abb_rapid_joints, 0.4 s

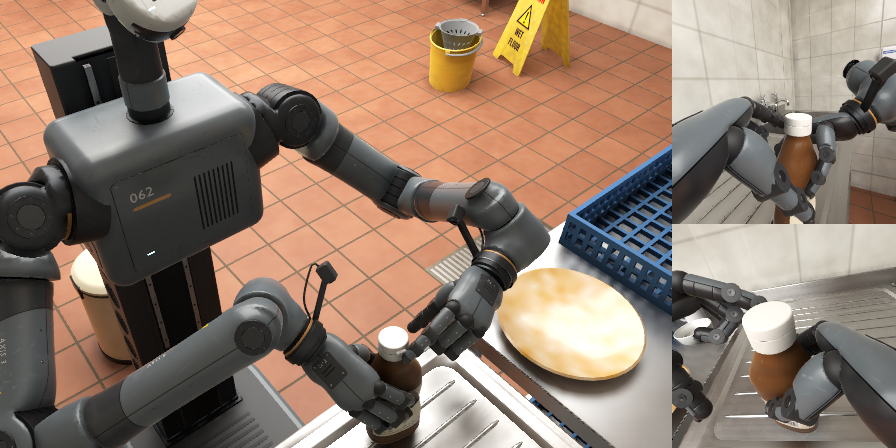R joints 40 33 -38 120 -155 73 -83, 510 95 106, 18 70 -69, 97 -25 0, 43, tips 16 16 124, 26 74 124, 6 76 124, -15 75 121. L joints 17 42 4 116 108 -73 -7, 504 132 164, -21 -72 -67, -62 62 -47, 70, tips 17 13 122, 29 -102 124, 6 -44 75, -13 -40 67. Torso joints 632. Camera 836 -280 840, -58 47 -67, 63 78 1
T_ROB_R: MoveAbsJ [40.2,33.0,-38.0,120.2,-154.6,72.7,-83.1], vmax, fine, tool0;
T_ROB_R: g_MoveTo 42.8;
T_ROB_R: Set_thumb [15.5,15.7,123.7];
T_ROB_R: Set_index [26.0,74.1,124.0];
T_ROB_R: Set_middle [5.6,75.9,123.7];
T_ROB_R: Set_ring [-15.1,74.8,121.0];
T_ROB_L: MoveAbsJ [16.8,41.7,4.2,116.0,107.5,-72.5,-6.7], vmax, fine, tool0;
T_ROB_L: g_MoveTo 69.6;
T_ROB_L: Set_thumb [16.8,12.9,121.9];
T_ROB_L: Set_index [28.7,-102.4,124.3];
T_ROB_L: Set_middle [5.6,-44.0,75.3];
T_ROB_L: Set_ring [-13.1,-40.4,66.7];
Set_torso [631.6];

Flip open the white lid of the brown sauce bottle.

T_ROB_R: MoveAbsJ [40.2,33.0,-38.0,119.9,-154.4,72.6,-83.2], vmax, fine, tool0;
T_ROB_R: g_MoveTo 27.8;
T_ROB_R: Set_thumb [20.0,44.8,116.7];
T_ROB_R: Set_index [25.0,61.5,122.2];
T_ROB_R: Set_middle [5.6,68.5,122.0];
T_ROB_R: Set_ring [-15.2,70.6,120.4];
T_ROB_L: MoveAbsJ [18.0,42.6,5.6,117.1,108.8,-73.1,-4.5], vmax, fine, tool0;
T_ROB_L: g_MoveTo 70.8;
T_ROB_L: Set_thumb [16.8,12.6,122.0];
T_ROB_L: Set_index [28.7,-105.9,123.3];
T_ROB_L: Set_middle [5.6,-43.9,75.2];
T_ROB_L: Set_ring [-12.9,-39.6,66.9];
